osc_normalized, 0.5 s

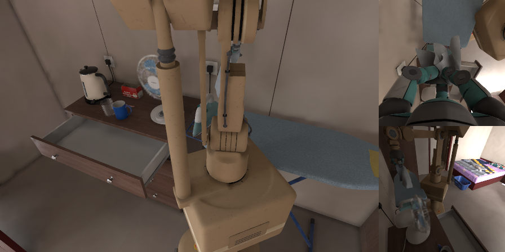R 398 -201 1260, 0 -1 -100, -39 92 -1, 9, tips 0 -19 115, 10 6 118, -13 7 117. Camera -475 288 1629, 74 -22 -63, -33 -94 -6

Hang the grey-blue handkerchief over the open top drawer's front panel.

[0.098, 0.745, -0.015, 0.006, 0.005, 0.114, 1.00, 0.000, 0.000, 0.000, 0.000, 0.000, 0.000, 0.000, 0.000, 0.000]
